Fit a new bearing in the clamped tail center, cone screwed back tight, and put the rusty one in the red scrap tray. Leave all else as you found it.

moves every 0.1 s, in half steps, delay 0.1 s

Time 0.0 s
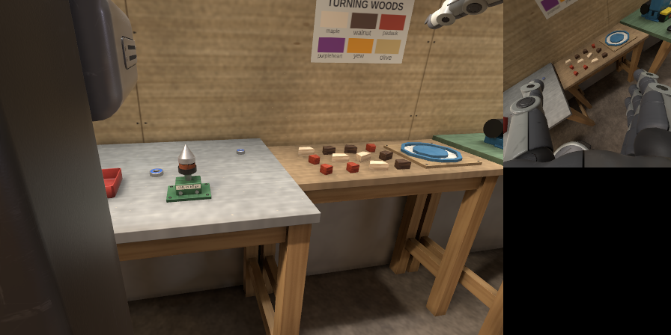C523 R586494366510549587589534470152t500408676i530590678m500590678r470590678e507397329

hold
Ri500503499r500503499
Ri500513494r500513494
Ri500520490r500520490
Ri500528483r500528483
Ri500522485r500522485
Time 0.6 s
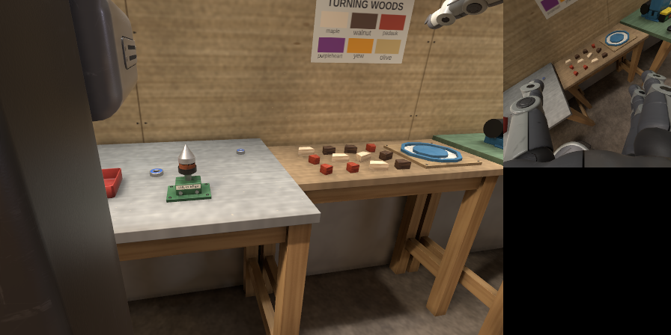C523 R586494366510549587589534470152t500408676i530610668m500590678r470610668e507397329

Ri500512491r500512491
Ri500506495r500506495
Ri500503497r500503497
Rt500501500m500499500
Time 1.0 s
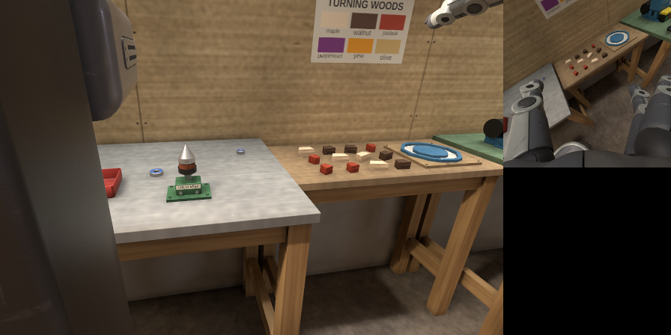C523 R586494366510549587589534470152t500407676i530623659m500590678r470623659e507397329

R489500504t500509500m500491500
R473502510498502501500t500512500m500488500
R446504520492502506500t500511499m500489499
R417508530489504510500t500509499m500490499
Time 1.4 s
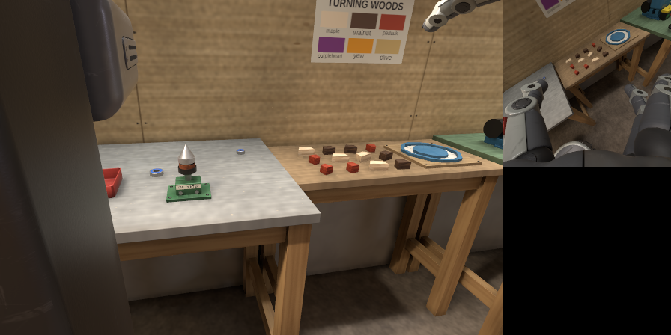C523 R580495368510551585588535469136t500418676i530621660m500578678r470621660e503394331

R399512538485506511500t500507500m500489500
R387514544482508514500t500507500m500488500
R383516545480508516500t500507500m500488500
R383518545478510515500t500507500m500488500
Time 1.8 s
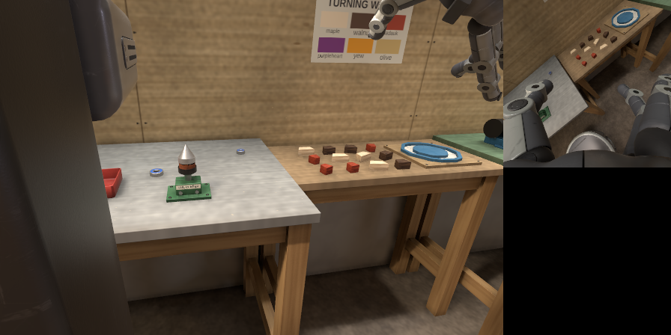C523 R559498376510560579583539460117t500426676i530621660m500566678r470621660e489385335

R383520545477510517500t500507500m500488500
R383522545477512517500t500508499m500488500
R385524543476514517500t500509500m500488498
R385526543473514518500t500509500m500488493
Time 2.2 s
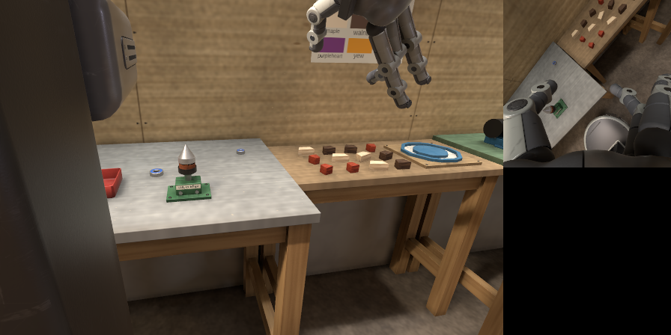C523 R530504387508576565572541443091t500435676i530621660m500550678r470621660e464374334

R390526542474514516500t500510500m500488487
R400526540474514513500t500510500m500493491
R409526536476514513500t500510500m500496493
R419524532479514512500t500509498m500497494
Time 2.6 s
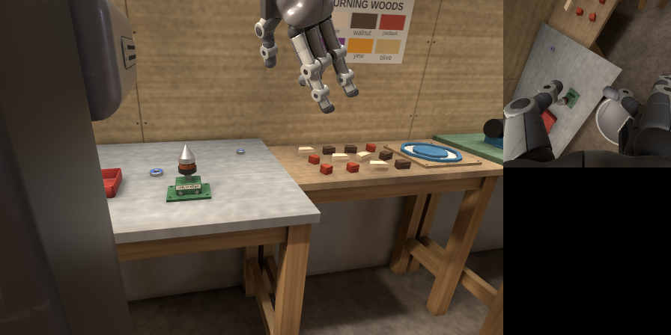C523 R507510395506587549560536429069t500446676i530621660m500538666r470621660e452371331

R425524530481514510500t500511491
R428524528482514508500t500512487
R428526528482514508500t500511487
R425528530482516508500t500511497i500502498m500490496r500502498
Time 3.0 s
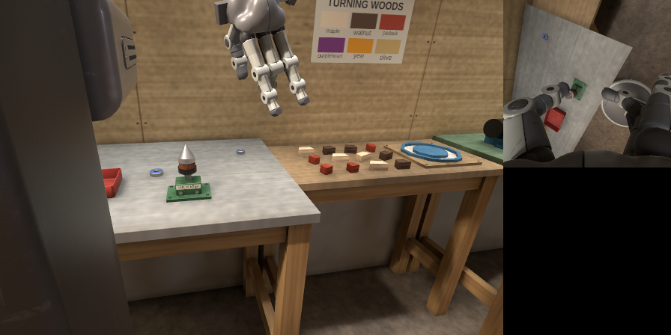C523 R490516401505594535550528418051t500460665i530621660m500535661r470621660e446371335

R425530530480516508500t500498502i500504497m500500499r500504497
R421534531479516510500t500499497m500502500
R416538534477518509500m500505502
R412546535476520507500
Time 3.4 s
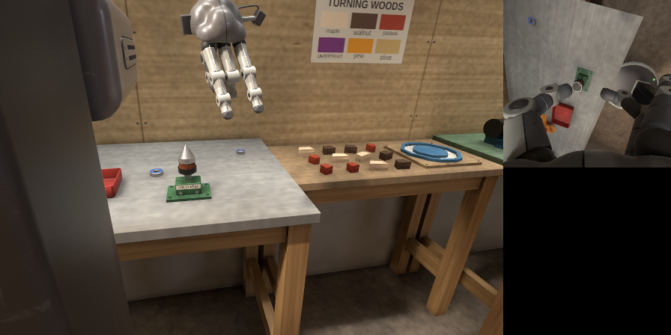C523 R473523408502598519538517409048t500463661i530624658m500534660r470624658e434376349

R405556537474520504500
R417554532478516505500t500500499
R439544523485512505500
R466530513491508502500
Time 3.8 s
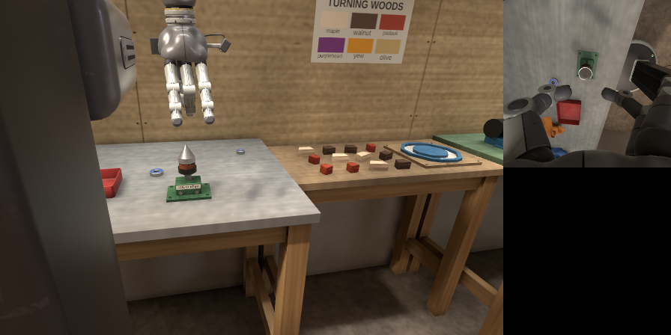C523 R455535415501600502525502403049t500462659i530625657m500535661r470625657e417388364

R484516507498504501500
R491508504500502502500
R495504503
R498502501
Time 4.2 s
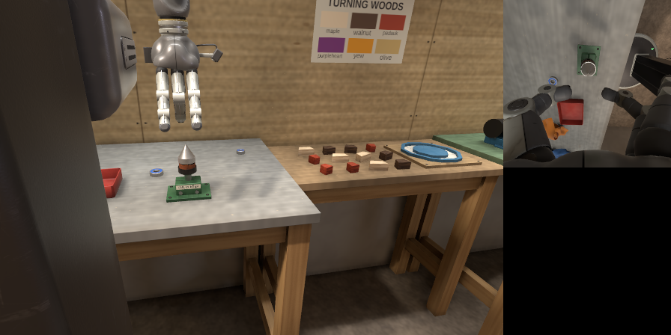C523 R452537416500600500523500403049t500462659i530625657m500535661r470625657e415391367

hold
hold
R502502500500502500500t500501499m500499499
R504514499500510500500t500502500i500499501m500497499r500499501
R507530497500520500500t500505499i500495504m500493498r500495504
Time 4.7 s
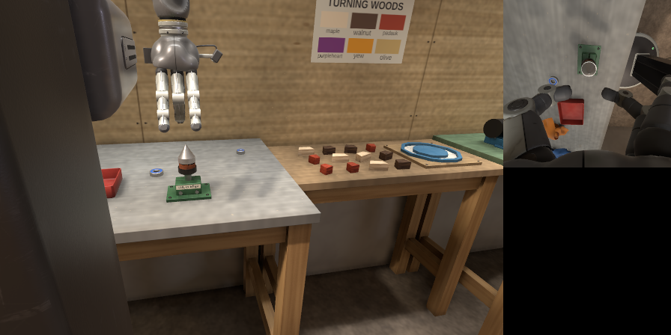C523 R452538416500600500521500402048t500463658i530625657m500534660r470625657e415391368

R509554496500538500500t500502499i500499500m500497499r500499500
R511574496500550500500t500500499i500501499m500501500r500501499
R507578497500540500500t500499500
R504568499500524500500m500503501
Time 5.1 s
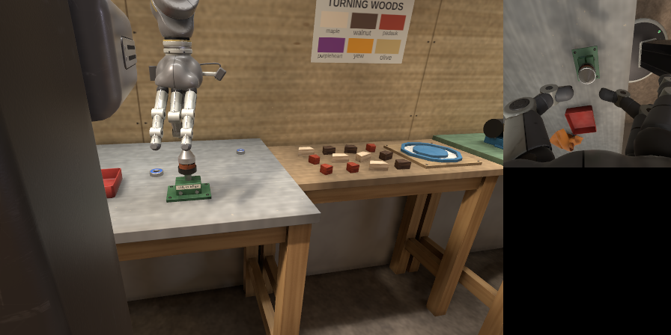C523 R454551415500600499492499400043t500465658i530623658m500531659r470623658e414402379

R500546498e516528528
R500528498502502500500e517512516
R500514500e508506508
R500506500e503504505
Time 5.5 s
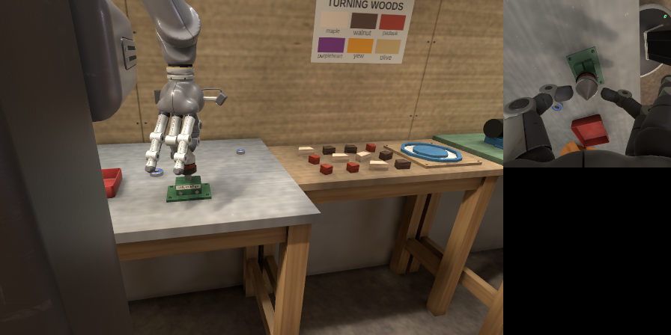C523 R455561415500600500485500401045t500465658i530624657m500533660r470624657e416406383

Re502500500
R500500500
hold
hold
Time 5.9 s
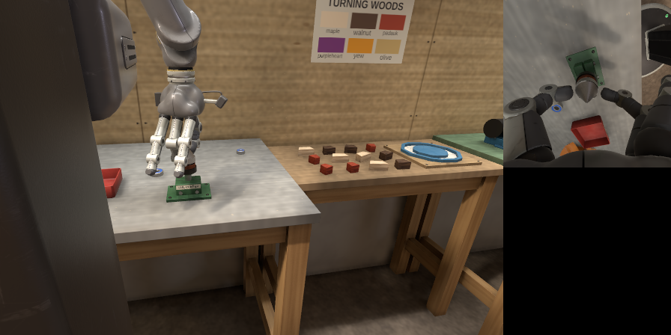C523 R455561415500600500485500401045t500465658i530624657m500533660r470624657e416407384

hold
Rt500507500m500491500
Rt500510500m500488500
Rt500513500m500488500
Rt500511500
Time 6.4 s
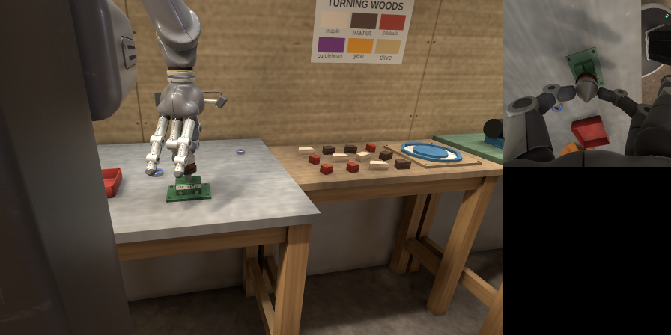C523 R455561415500600500485500401033t500470659i530624657m500527661r470624657e416406383

Rt500506496i500497503m500486493r500497503
R499504498t500514490i500493506m500472483r500493506
Rt500521486i500493506m500463475r500493506
Ri500492506m500464476r500492506
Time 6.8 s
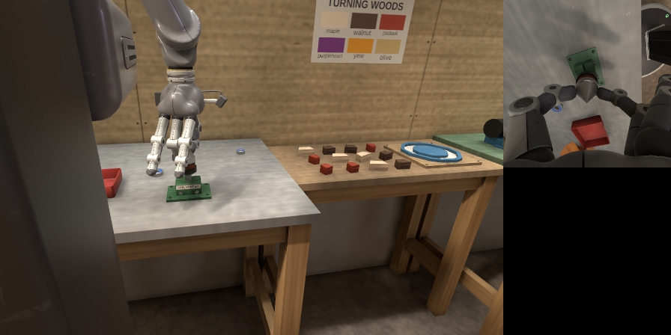C523 R455561415500600500485500401033t500470659i530619662m500527661r470619662e417406383

Rt500523487i500492506m500463476r500492506
Ri500492506r500492506
Ri500492505r500492505
Ri500492505r500492505
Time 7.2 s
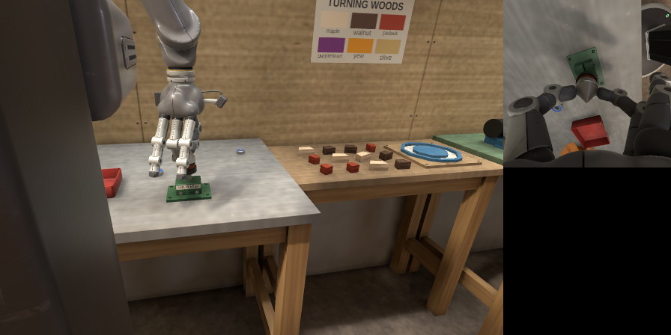C523 R455561415500600500485500401033t500470659i530610669m500527661r470610669e417406383

Ri500492505r500492505
R500502500498496500500i500492505r500492505
R500502500498488500500
R500502500500478500500
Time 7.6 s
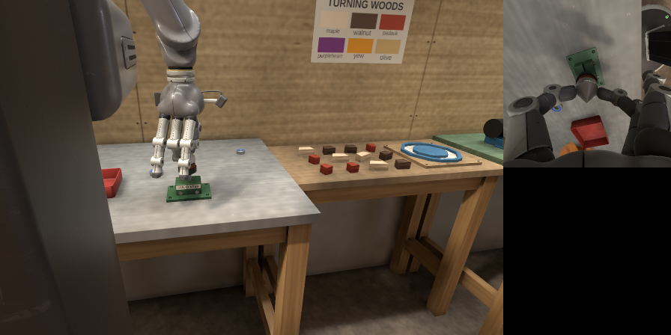C523 R455561415500600500488500401033t500470659i530601674m500527661r470601674e417406383

R500502500500470500500
R500502500498456500500
R500502500498440500500
R500502500500424500500
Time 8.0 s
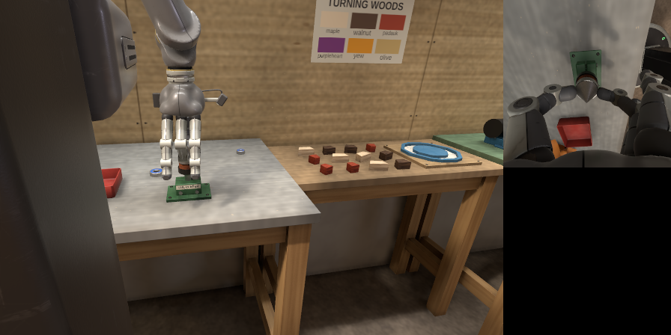C523 R455561415500600500520500402033t500470659i530599675m500527661r470599675e421404383

R500502500500410502500
R500502500498400501500
R500502500498396500500
R500502500500396500500
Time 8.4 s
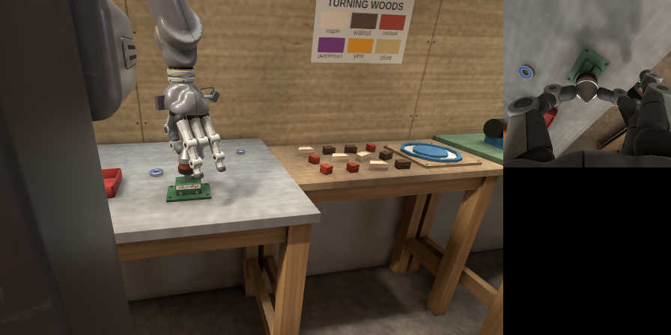C523 R455561415500600500581500441033t500470659i530599675m500527661r470599675e431402383

R500502498500398500500
R500502498500398500500
R500502500500398500500
R500502500500398500500
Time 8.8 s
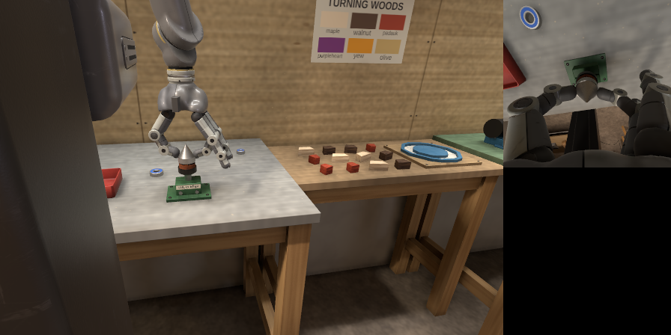C523 R455561415500600500599500516033t500470659i530599675m500526661r470599675e440400382

R500502500500398500500
R500502498500398500500
R500502498500398500500e540500495
R500502498500398500500
